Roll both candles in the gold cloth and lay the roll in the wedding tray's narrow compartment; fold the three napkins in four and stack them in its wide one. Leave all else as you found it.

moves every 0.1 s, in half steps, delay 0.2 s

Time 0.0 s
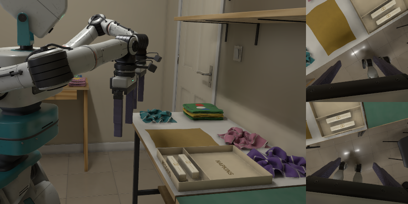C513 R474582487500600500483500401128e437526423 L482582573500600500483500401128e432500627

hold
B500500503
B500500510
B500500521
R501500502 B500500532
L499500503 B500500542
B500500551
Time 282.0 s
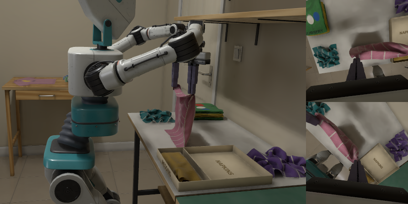C513 R539566567501600500579499439002e520514496 L525568620500600500522500402002e478512677

R534538492 L512504482498486501500
R533536490 L509502481500488500500
R532536493 L509502481500486500500
R534538492 L511504480499486498500
R531534491 L510504483499488498500
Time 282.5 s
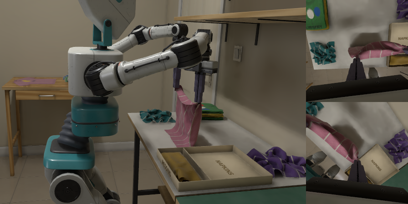C513 R547575565500600500579500439002e522519495 L527569615499600500534501406002e480511673

R517520495 L507502491500492500500
R506506499
hold
hold
hold
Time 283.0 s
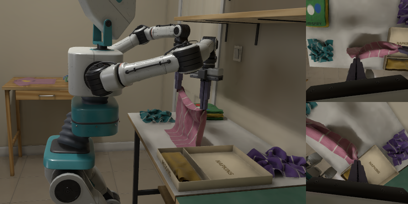C513 R553581564500600500579500439002e524523495 L529570612500600500541500409002e482510670

hold
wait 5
R512514503500502500500 L511508500e502498495
R525528507 L522516499500498500500
R529536507500502500500 L528520499
R529536507502504499500 L528520499499498498500
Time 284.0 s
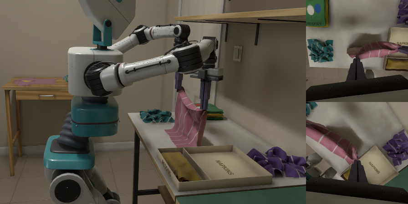C513 R554583564500600500579500438002e524524497 L530571612500600500541500409002e483511669

R528536510e506512515 L524520500499496498500
R528534510500502500500 L524520500
R528532510500502500500 L527520501500498500500
R527532506500502500500 L526518500500498500500
R517520504 L515510500
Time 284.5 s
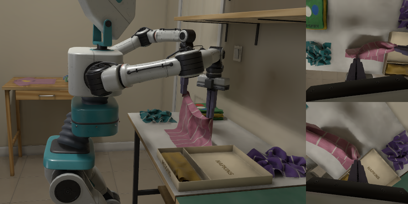C513 R561592567500600500577500437002e526527500 L537576612500600500543500410002e486513667

hold
L500500500
hold
hold
hold
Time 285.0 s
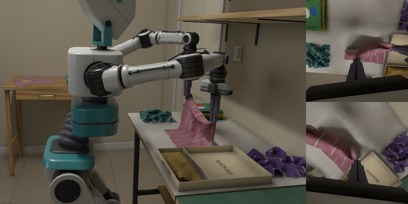C513 R565596568500600500577500436002e527530503 L540578612500600500544500410002e488515665

hold
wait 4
R511508504501504497500 L512514508501502497500
R518516507501508497500 L525526517502506495500
R521518508501510497500 L532532523501508493500
R522518510500510496500 L532532523501508493500
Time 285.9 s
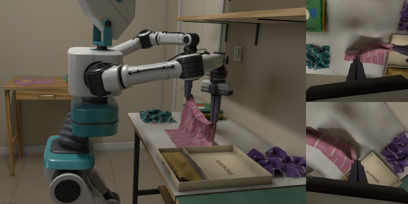C513 R566597568501600500576500434002e527530503 L542580613501600500543500410002e488516665

R519518509500510496500 L531532521503508492500e502510506
R519518509500508496500 L531532521503508492500
R521516508502508495500 L531530521501508493500
R521516508503510497500 L531532521502508495500
R518514507502508499500 L534530518501508497500
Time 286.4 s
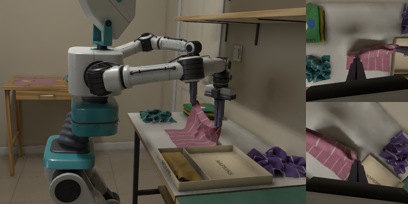C513 R572603571505600501569497427002e528533507 L551590619508600502535499406002e489521668

R514512507500506500500 L535532515501508502500
R514508507500508500500 L535532515499508503500
R514508507500508500500 L535532515499508503500
R514508507500506500500 L537530515500508504500
R514508507500506500500 L537530515500508504500
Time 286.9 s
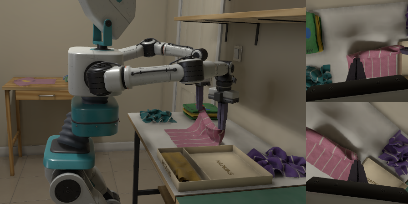C513 R577606573505600501563498422002e529535511 L561599624507600501528499404002e493528665

R514508507501508502500 L537532515502508504500
R513508505501506502500 L534528513501506502500
R508504503500504500500 L523518508500504500500
R503502501
hold
